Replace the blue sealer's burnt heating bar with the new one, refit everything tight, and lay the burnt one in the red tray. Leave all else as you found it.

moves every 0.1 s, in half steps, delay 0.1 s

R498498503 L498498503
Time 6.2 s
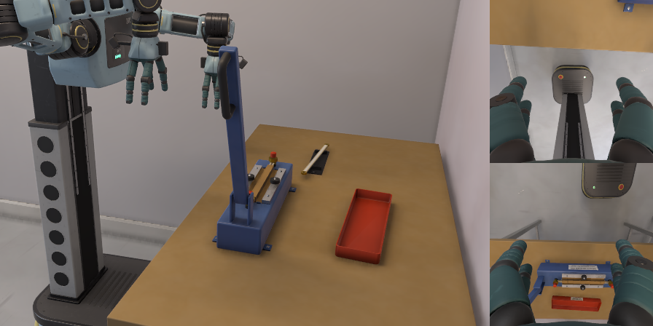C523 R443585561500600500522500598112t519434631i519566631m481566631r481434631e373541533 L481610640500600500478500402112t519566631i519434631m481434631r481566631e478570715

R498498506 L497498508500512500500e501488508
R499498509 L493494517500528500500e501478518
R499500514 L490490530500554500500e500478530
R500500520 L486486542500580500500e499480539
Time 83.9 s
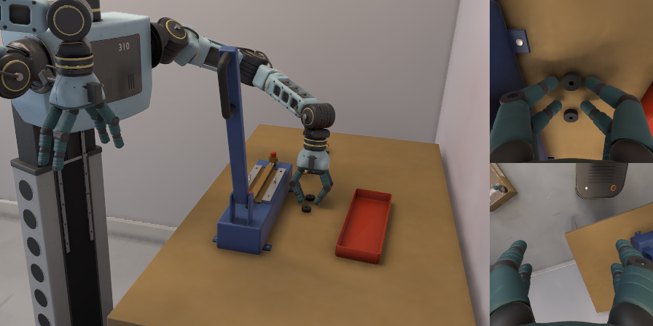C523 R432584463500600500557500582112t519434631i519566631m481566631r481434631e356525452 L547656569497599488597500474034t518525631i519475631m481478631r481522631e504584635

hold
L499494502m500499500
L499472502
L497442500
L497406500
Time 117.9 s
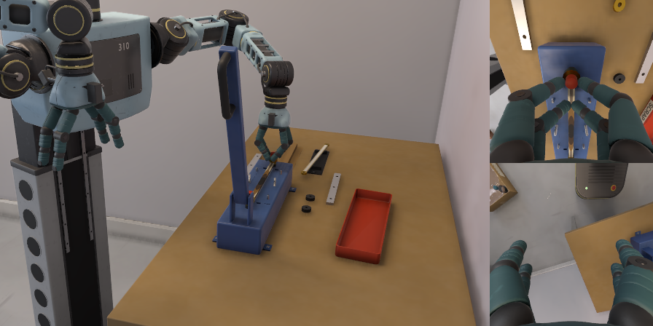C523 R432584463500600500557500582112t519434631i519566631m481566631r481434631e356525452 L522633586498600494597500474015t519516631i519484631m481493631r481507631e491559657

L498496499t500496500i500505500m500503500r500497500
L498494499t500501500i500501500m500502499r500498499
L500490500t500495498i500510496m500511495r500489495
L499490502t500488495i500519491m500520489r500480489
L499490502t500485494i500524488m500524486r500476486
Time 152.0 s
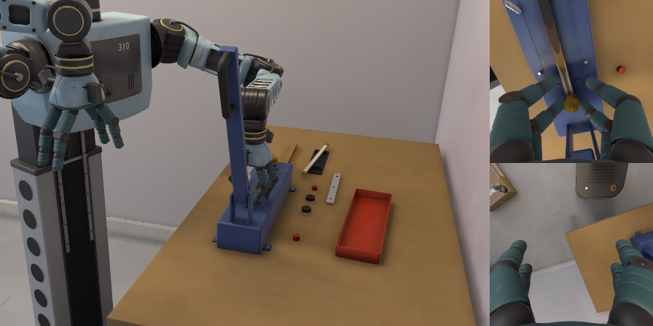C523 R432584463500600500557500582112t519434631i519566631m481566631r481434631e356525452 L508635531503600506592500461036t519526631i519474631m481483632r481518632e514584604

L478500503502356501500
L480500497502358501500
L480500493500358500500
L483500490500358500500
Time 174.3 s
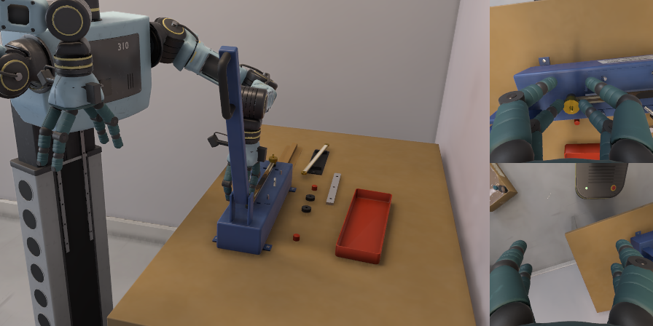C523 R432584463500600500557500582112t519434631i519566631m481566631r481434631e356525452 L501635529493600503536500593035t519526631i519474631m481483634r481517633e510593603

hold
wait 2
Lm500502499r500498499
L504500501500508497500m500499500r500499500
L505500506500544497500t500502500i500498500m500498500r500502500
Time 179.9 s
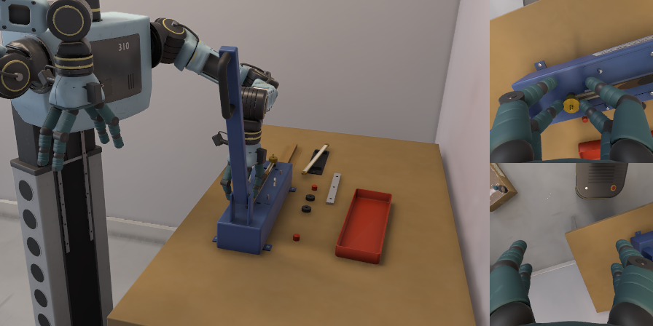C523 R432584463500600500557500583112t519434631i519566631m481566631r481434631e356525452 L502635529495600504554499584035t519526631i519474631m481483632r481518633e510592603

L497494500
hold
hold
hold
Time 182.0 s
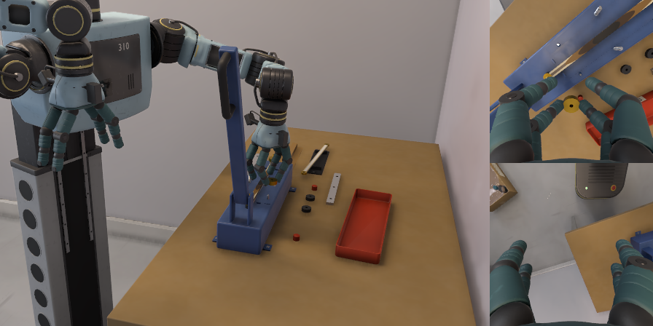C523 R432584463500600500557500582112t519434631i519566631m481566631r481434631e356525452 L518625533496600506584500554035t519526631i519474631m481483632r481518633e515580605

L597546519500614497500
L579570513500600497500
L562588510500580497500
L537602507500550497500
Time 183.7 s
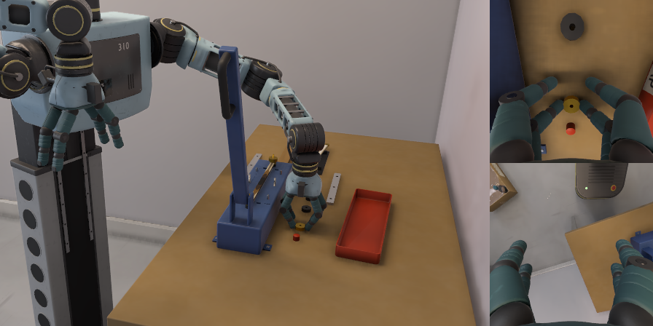C523 R432584463500600500557500582112t519434631i519566631m481566631r481434631e356525452 L539656537502600507597500474035t519526631i519474631m481482632r481518632e513586604

Lm500497500r500502500
Lt500499500i500501500r500502500
hold
hold
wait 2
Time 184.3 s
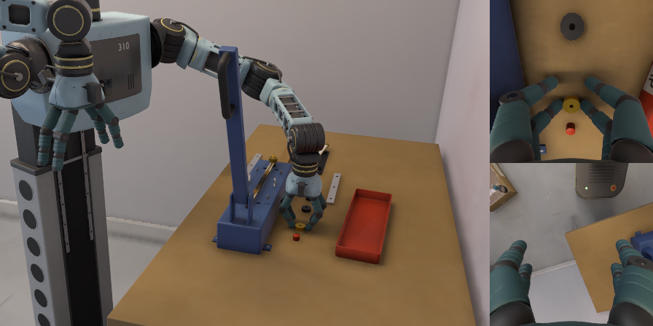C523 R432584463500600500557500582112t519434631i519566631m481566631r481434631e356525452 L539656537502600507597499474034t519525631i519475631m481480632r481520632e513586604

hold
Lm500498501r500502501
L497488500
L497472500
L499444502500502500500m500495500r500505500
L498420503500504500500m500495499r500505499
L494402508499514502500m500497499r500503499
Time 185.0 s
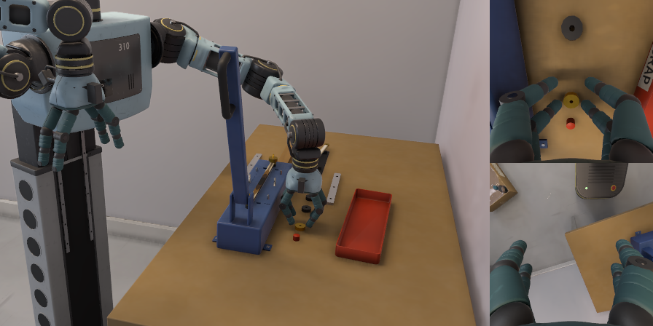C523 R432584463500600500557500582112t519434631i519566631m481566631r481434631e356525452 L539652537502600507597499474034t519525631i519475631m481478632r481523633e513585605

L489396515499528502500
L482406529499558502500r500499499
L475424544498588503500
L471440556498610503500
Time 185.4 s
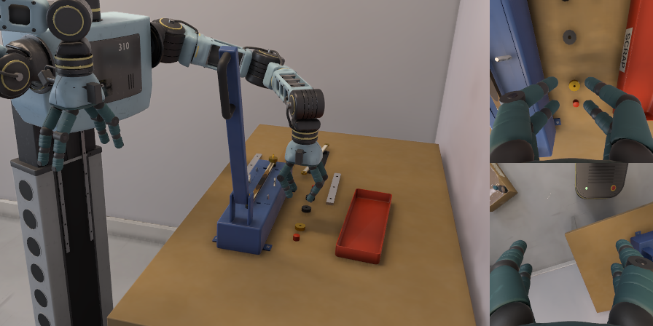C523 R432584463500600500557500583112t519434631i519566631m481566631r481434631e356525452 L537635539503600505591499459034t519525631i519475631m481475631r481525632e515578610

L470450565496622505500
L470464575498626506500
L473478582500628507500
L476490587501628506500
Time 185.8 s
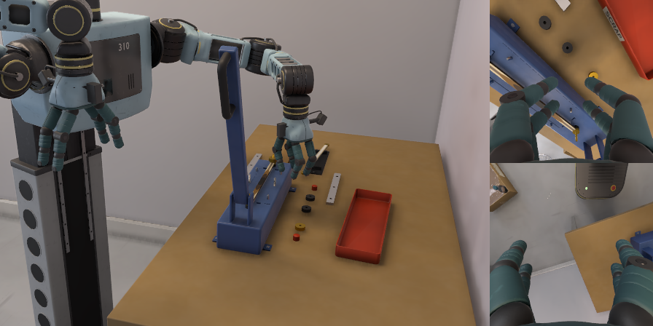C523 R432584463500600500557500583112t519434631i519566631m481566631r481434631e356525452 L533626547504600501552499415034t519525631i519475631m481475631r481524631e513573623

L478496588501628506500
L482498589502628507500
L485498588502628507500
L489500586504628505500
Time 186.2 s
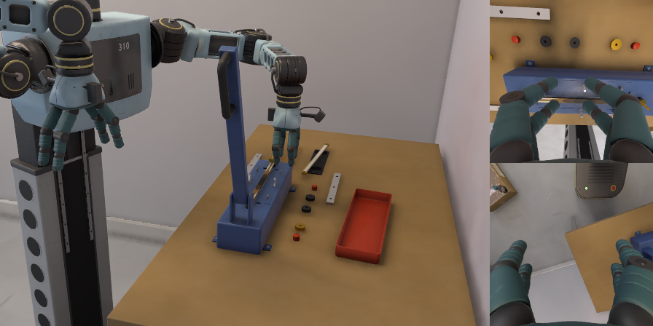C523 R432584463500600500557500582112t519434631i519566631m481566631r481434631e356525452 L528624564500600500468500405034t519525631i519475631m481475631r481524631e507569638

L491500583505628504500
L492500578508628503500
L493500574508628503500
L496502569506628502500
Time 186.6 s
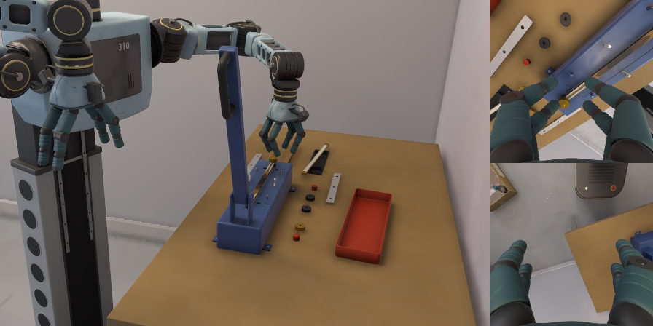C523 R432584463500600500557500582112t519434631i519566631m481566631r481434631e356525452 L527624579499600503411500455034t519525631i519475631m481475631r481524631e499565648

L497508562507626500500
L498520553506624499500
L498532543507616498500
L499540532504592498500
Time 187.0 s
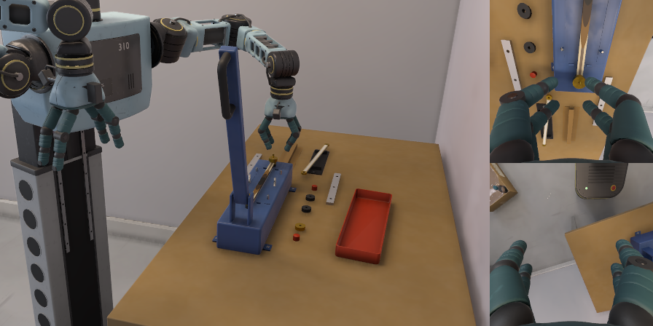C523 R432584463500600500557500582112t519434631i519566631m481566631r481434631e356525452 L526626590502600506405500530034t519525631i519475631m481475631r481524631e492561655

L497544520504566498500
L497540510503536500500
L498532503
L499518502500504500500
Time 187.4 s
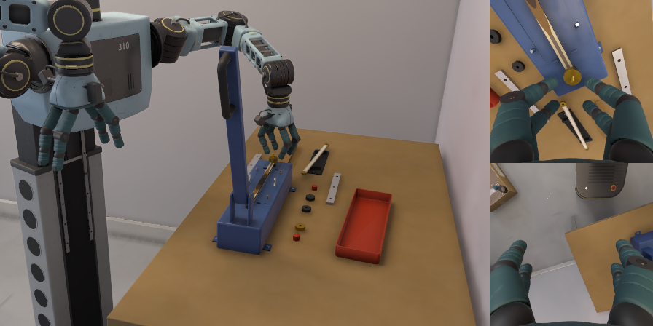C523 R432584463500600500557500582112t519434631i519566631m481566631r481434631e356525452 L526633594506600507428500569034t519525631i519475631m481475631r481524631e490560657

hold
hold
hold
hold
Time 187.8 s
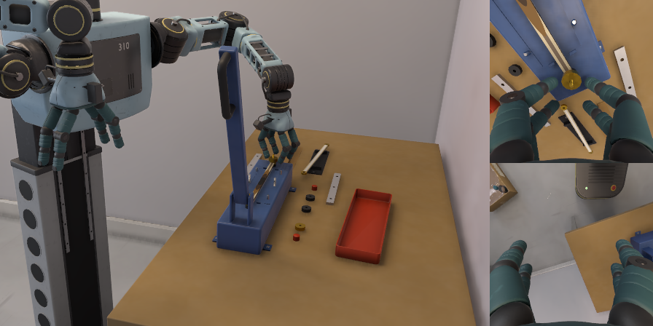C523 R432584463500600500557500583112t519434631i519566631m481566631r481434631e356525452 L527636594506600507429499570034t519525631i519475631m481475631r481524631e490561657

hold
L498500499
L497500498
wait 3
Lt500495500i500505500m500506500r500495500
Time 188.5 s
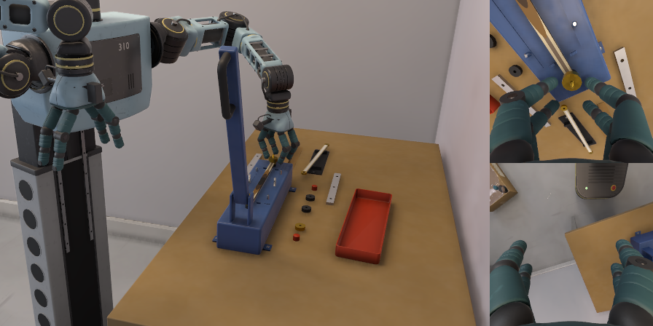C523 R432584463500600500557500582112t519434631i519566631m481566631r481434631e356525452 L526636594506600507429499570034t519525631i519475631m481475631r481524631e490561657

L497498500
Lt500495500i500505500m500506500r500495500
Lt500495500i500505500m500506500r500495500
Lt500499500i500501500m500502500r500499500
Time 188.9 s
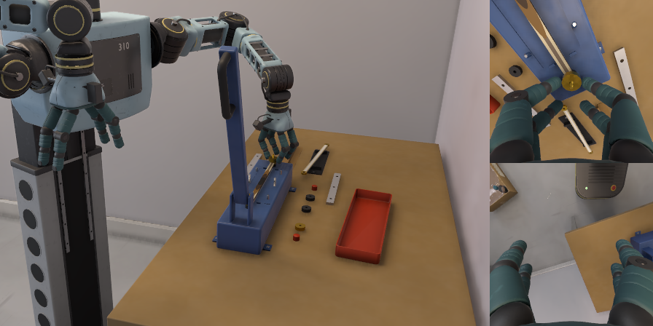C523 R432584463500600500557500582112t519434631i519566631m481566631r481434631e356525452 L526636594506600507429499570025t519520631i519479631m481480631r481520631e490561657

L499498502500494500500t500493497i500511496m500511496r500489496
L492498504500452500500t500486494i500522491m500521490r500479491
L487498508498406499500t500482492i500527487m500525487r500475488
L481498509498372499500
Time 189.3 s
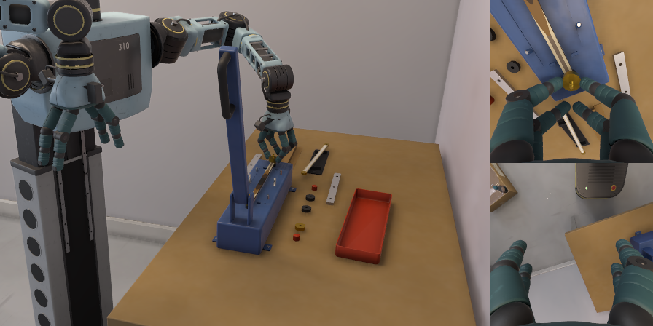C523 R432584463500600500557500582112t519434631i519566631m481566631r481434631e356525452 L526636595505600508419499559018t519517630i519483631m481494627r481507627e490561657

L478498506500360500500t500482493m500514493r500486493
L477498501500358500500t500483494i500524489m500513494r500488494
L478498496500358500500t500484494i500523489m500512494r500489494
L479498492500358500500t500485494i500522490m500510495r500490495
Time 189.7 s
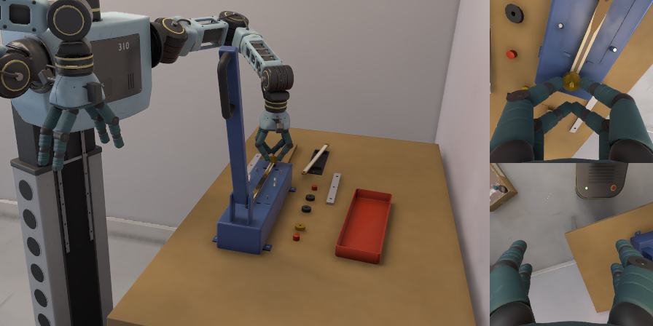C523 R432584463500600500557500582112t519434631i519566631m481566631r481434631e356525452 L522636595498600509402500479017t518517630i519483630m481495627r481506627e490561657

L481498489500356500500t500486495i500520492m500509496r500492496
L485498484500356500500t500487496i500519493m500507497r500493497
L489498482500356500500t500488496i500518493r500494497
L494498481500358500500t500489496i500517493m500506497r500495498
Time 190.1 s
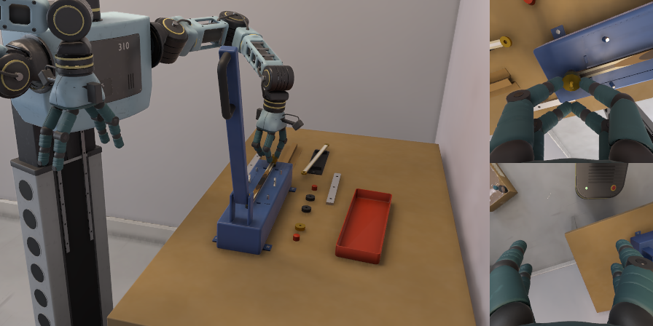C523 R432584463500600500557500582112t519434631i519566631m481566631r481434631e356525452 L519636593492600504453500412018t518517631i519483631m481495627r481506627e490561657

L497498480498358499500t501490496i500515494m500504498r500496498
Re500500500 L503500480498356499500t501491497i500514495m500502499r500498499e495506504
L506500482498356499500t500492497i500513495
L512498484500356500500m500502499r500498499
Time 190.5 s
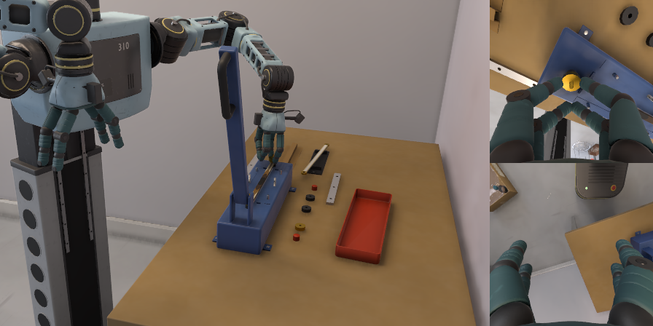C523 R432584463500600500557500582112t519434631i519566631m481566631r481434631e356525452 L519636589492600497537500407018t519517631i519482631m481494627r481507627e490560657

L514498488500358500500
L517498490500358500500
L519500494500358500500
L520500500498356499500t501491497i500515495m500503499r500497499
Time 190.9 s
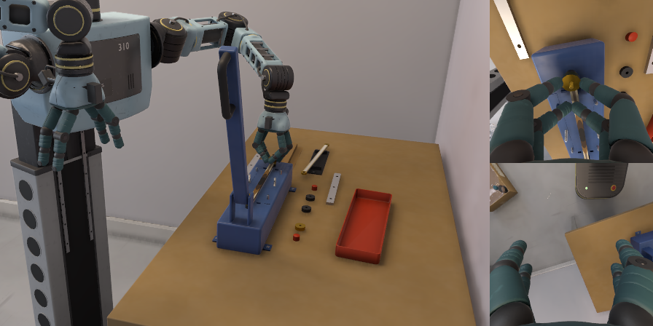C523 R432584463500600500557500582112t519434631i519566631m481566631r481434631e356525452 L522636586497600492595500468019t518517631i519482631m481494627r481507627e490561657

L519498504498356499500
L519498509498356499500
L516500512500358500500
L514500515500358500500
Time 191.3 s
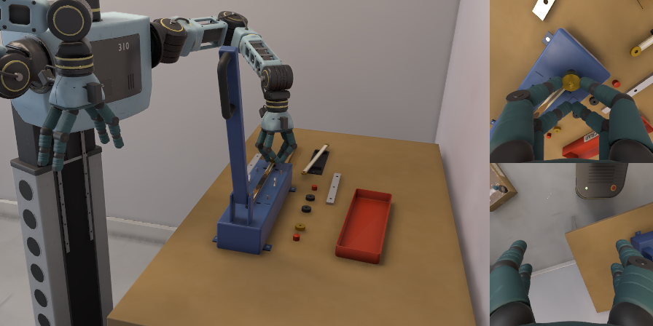C523 R432584463500600500557500582112t519434631i519566631m481566631r481434631e356525452 L525636587505600492586500552018t519517631i519482631m481494628r481507628e490561657

L511500518500358500500
L506500522500356500500t500492498i499514495m500502499
L502500521500364500500
L499500514498404499500
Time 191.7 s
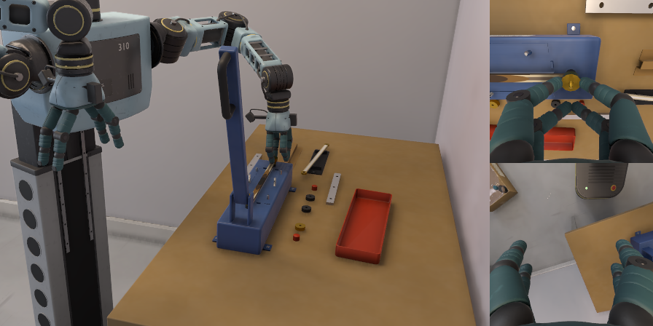C523 R432584463500600500557500583112t519434631i519566631m481566631r481434631e356525452 L528636590508600499516500599018t519517631i519482631m481494628r481507628e490561657

Lt500493498i499512496m500501500r500499500
Lt500494498i499511496m500500499r500501500
L499500502500498500500i499510496m500499500
Lt500495498r500501500
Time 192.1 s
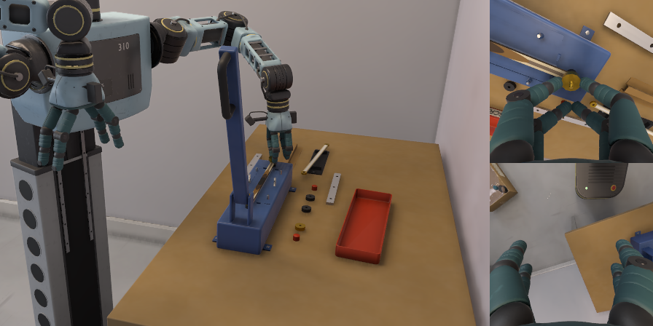C523 R432584463500600500557500583112t519434631i519566631m481566631r481434631e356525452 L528636592509600501485500599019t519517631i519482631m481493628r481508628e490561657

Lt500496499i499507498
L499496502t500499500i500503500
L498494499500508500500t500501500i500499500m500499500r500501500
L498496493500546500500t500503500i500497500m500497500r500503500
L498498486500592500500t500505500i500495500m500495501r500505501
L495498484500624500500t500506500i500494500m500488502r500510502
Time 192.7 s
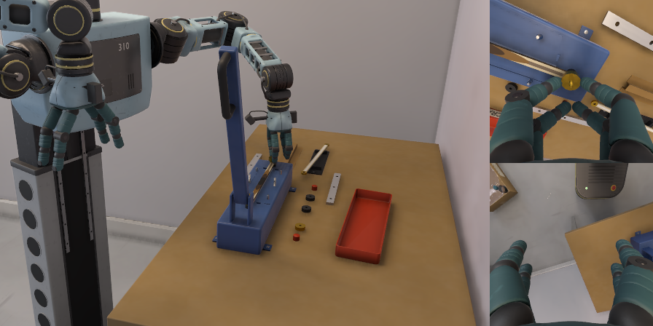C523 R432584463500600500557500582112t519434631i519566631m481566631r481434631e356525452 L528635591509600501493500600023t518519631i519480631m481492628r481510628e490561657

L490498483500636500500t500503500i500497500m500488503r500511503
L487498483500638500500m500490502r500509502
L483498485500638500500m500494501r500506501
L481498489498638499500m500496501
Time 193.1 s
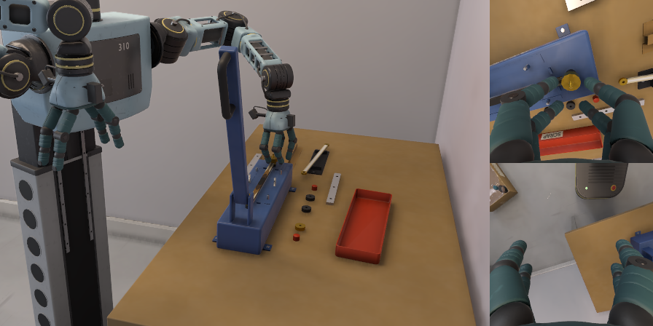C523 R432584463500600500557500582112t519434631i519566631m481566631r481434631e356525452 L526635588506600495565500576032t518524631i519476631m481480630r481520630e490560657

L479500495498638499500
L478500499500640500500
L479500502501640498500r500501500
L478498506500640500500
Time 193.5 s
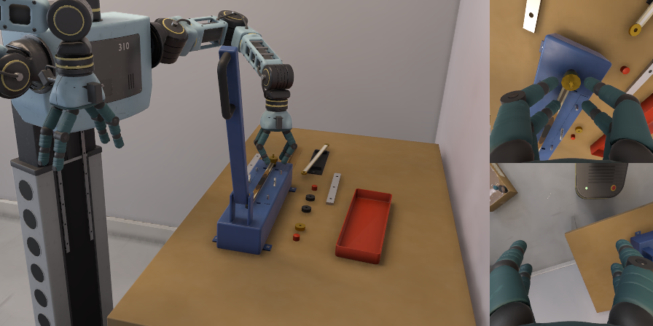C523 R432584463500600500557500582112t519434631i519566631m481566631r481434631e356525452 L523635586500600491600500502032t518524631i519476631m481477631r481523631e490560657

L480498510500638500500
L482498514500638500500
L485500517500638500500
L489500519500640500500
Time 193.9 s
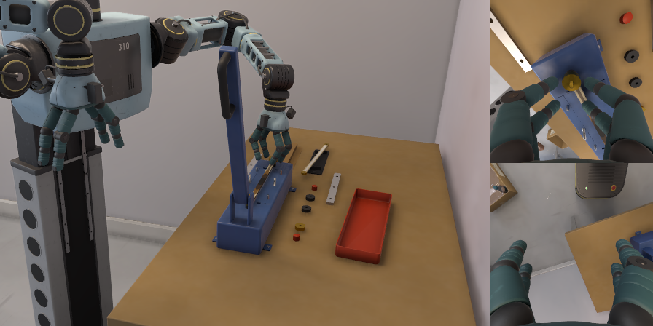C523 R432584463500600500557500582112t519434631i519566631m481566631r481434631e356525452 L520635588494600494568500427032t518524631i519476631m481477631r481524631e490560657

L493500520500640500500
L499498522500640500500e503506500
Re501504498 L503498520500638500500e500508500
L506498519500638500500
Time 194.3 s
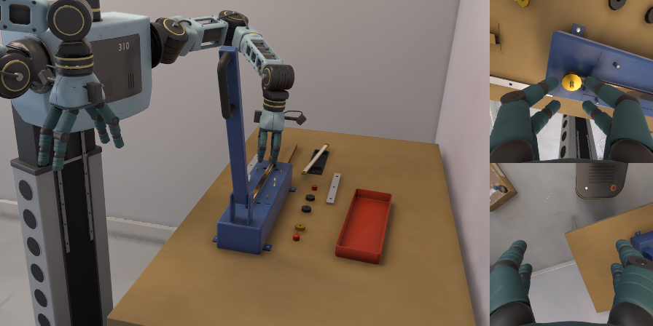C523 R432584463500600500557500582112t519434631i519566631m481566631r481434631e356525452 L519635591491600501490500401032t518524631i519476631m481477631r481524631e490560657

L510498517500638500500
L512500514500640500500
L516500512500640500500
L517500507500640500500
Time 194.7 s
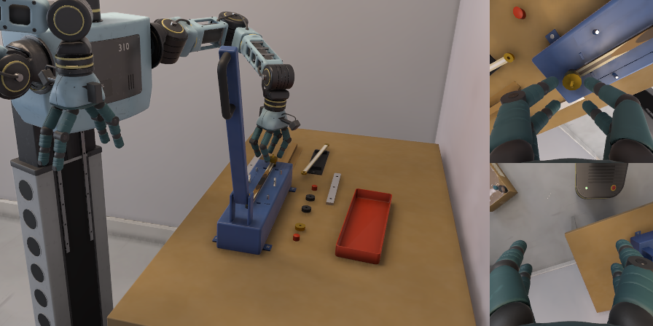C523 R432584463500600500557500582112t519434631i519566631m481566631r481434631e356525452 L520635595495600507419500441032t518524631i519476631m481477631r481524631e490561657

L520498503501638498500
L518500499501638498500
L518500493500638500500
L515502489500640500500
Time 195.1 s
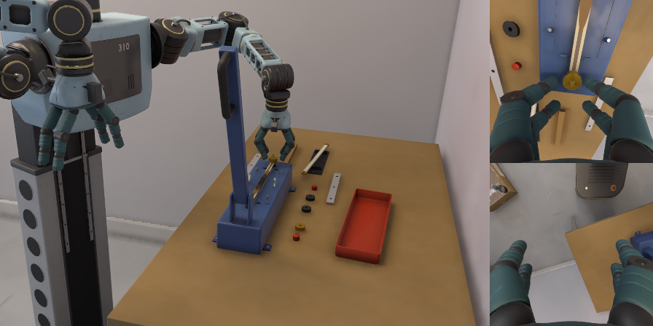C523 R432584463500600500557500582112t519434631i519566631m481566631r481434631e356525452 L524635595501600509401500511032t518524631i519476631m481477631r481524631e490561657

L514502488500632500500
L506502492500592500500
L502500497500546500500
hold
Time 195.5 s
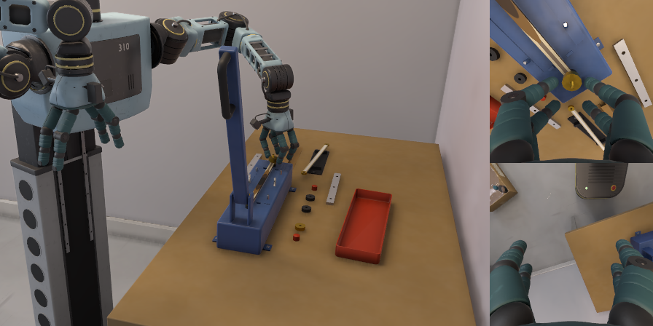C523 R432584463500600500557500582112t519434631i519566631m481566631r481434631e356525452 L527636593507600505445500584032t518524631i519476631m481477631r481524631e490561657

hold
hold
Lt500495500i500506500m500505500r500496501
hold
Lt500495500i500506500m500505500r500495500
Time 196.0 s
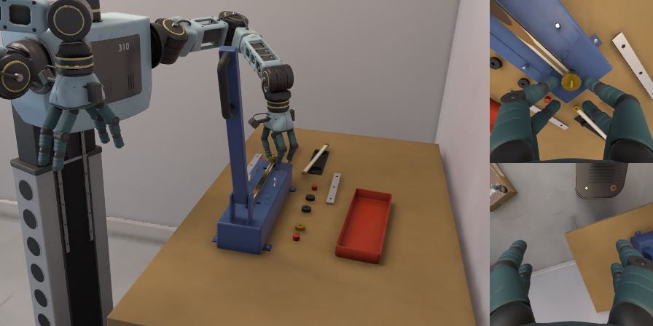C523 R432584463500600500557500582112t519434631i519566631m481566631r481434631e356525452 L527636593507600505450500587030t518523631i519477631m481477631r481523631e490561657

Lt500495500i500505500m500505500r500494500
Lt500489496i500517494m500516494r500483494
L497498500500494497500t500481491i500530484m500528485r500472485
L494498505500454497500t500481490i500531483m500526485r500475485
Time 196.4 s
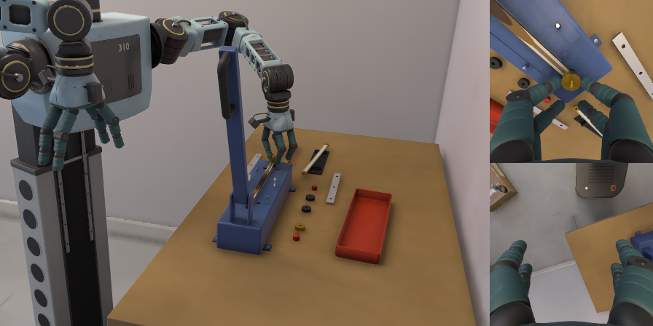C523 R432584463500600500557500582112t519434631i519566631m481566631r481434631e356525452 L527636593507600505450500587021t518518631i519481632m481486630r481514630e490561657

L489498509500408500500t500485493i500526487m500512493r500489493
L482498511499376502500i500525488m500511494
L479496509500364500500r500489494
L476496505500360500500t501483493i500526487m500513493r500487493
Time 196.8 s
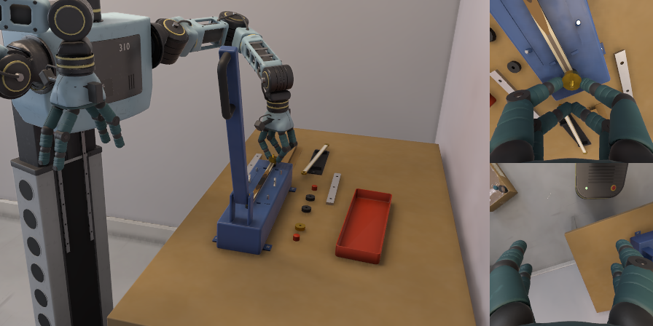C523 R432584463500600500557500583112t519434631i519566631m481566631r481434631e356525452 L526636595505600507419500558018t518517630i519483631m481495626r481506626e490561657

L476496499500360500500
L478498493500360500500
L478498489500360500500
L482496487500358500500
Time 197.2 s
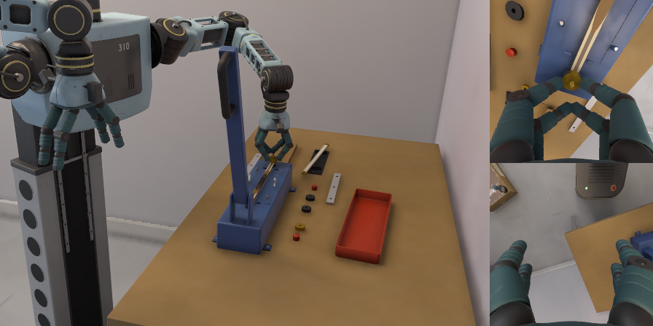C523 R432584463500600500556500583112t519434631i519566631m481566631r481434631e356525452 L522636596498600509402500478018t519517630i519483631m481495626r481506626e490561657

L485496484498358499500
L490498480498360499500
L493498480498360499500
L498498479498360499500
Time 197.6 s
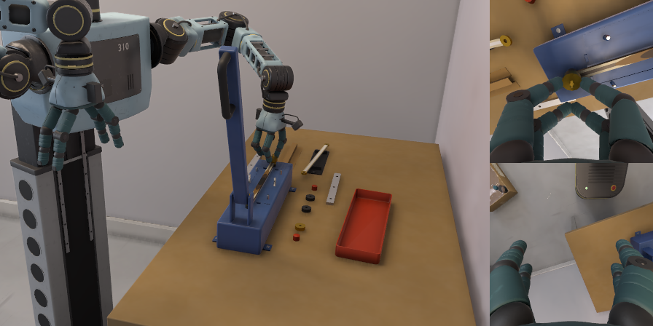C523 R432584463500600500557500582112t519434631i519566631m481566631r481434631e356525452 L519636593492600505452501412018t519517630i519483631m481495626r481506626e490561657

L503498480498360499500
L507498480500358500500
L511498481500358500500
L516498485498358499500
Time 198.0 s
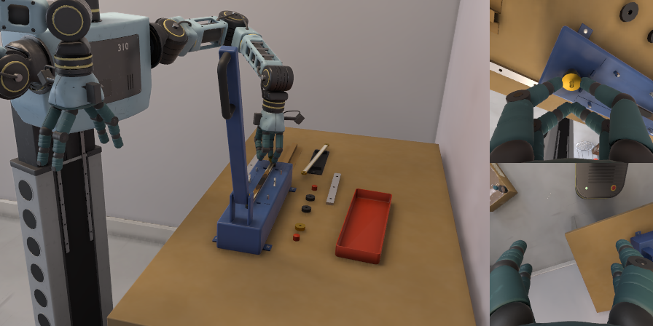C523 R432584463500600500557500582112t519434631i519566631m481566631r481434631e356525452 L518636589491600497533500406018t519517630i519483631m481495626r481506626e490560657

L518498489498360499500
L521498495498360499500
L521498498500360500500
L522498504500360500500
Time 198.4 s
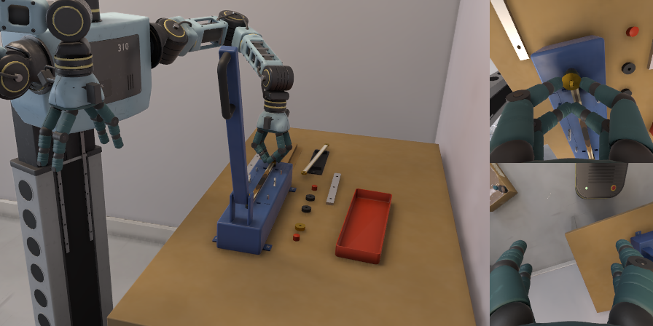C523 R432584462500600500557500582112t519434631i519566631m481566631r481434631e356525452 L521636586496600492593500463018t519517630i519483631m481495626r481506626e490560657

L521498508500360500500
L518498513500360500500
L515498516500360500500
L513498519501360498500
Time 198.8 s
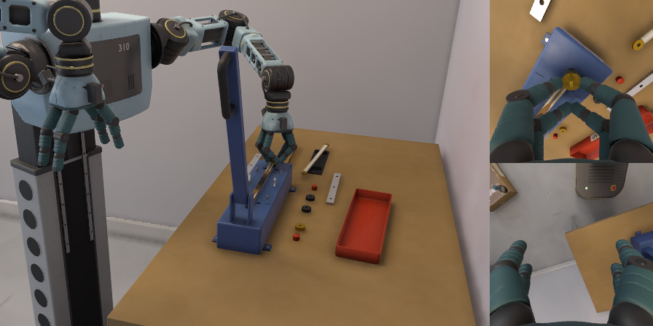C523 R432584462500600500557500582112t519434631i519566631m481566631r481434631e356526452 L525636586503600492590501544018t519517630i519483631m481495626r481506626e490560657

L509498521501358498500
L503498522500358500500
L499498522500366500500
L495498516500406500500
